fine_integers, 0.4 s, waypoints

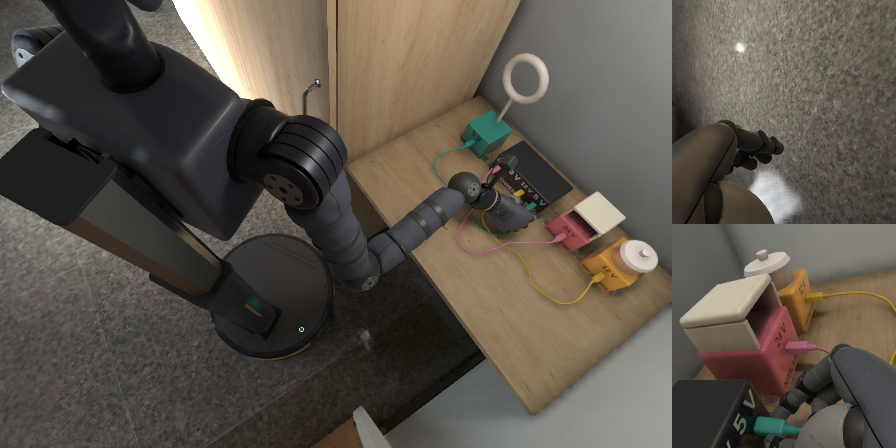R 408 -660 882, 69 -45 -57, -55 -84 0, 2, tips 14 35 124, 16 59 126, 7 45 63, -10 43 56, -22 42 51. L 117 276 640, -62 11 -77, -56 -76 35, 96, tips 15 12 123, 21 -106 124, 4 -106 125, -13 -107 122, -28 -104 102. Base. Camera -152 -388 1648, 36 18 -92, 44 -90 0
40802,-65964,88175,24622,-7367,12903,151,1376,3523,12379,1638,5869,12566,657,4479,6251,-1001,4308,5588,-2175,4186,5111,11726,27645,63982,26420,-10328,-9922,9600,1508,1197,12309,2110,-10566,12424,396,-10620,12530,-1255,-10691,12154,-2815,-10437,10222,0,0,0

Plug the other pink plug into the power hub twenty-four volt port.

40501,-66009,88193,24631,-7250,13006,5019,1493,57,12467,1493,9265,12559,659,4400,7164,-993,3990,6462,-2083,3961,5833,11827,27616,63975,26407,-10321,-9952,9600,1506,1196,12310,2112,-10563,12425,395,-10616,12531,-1257,-10692,12153,-2816,-10435,10223,24,0,17
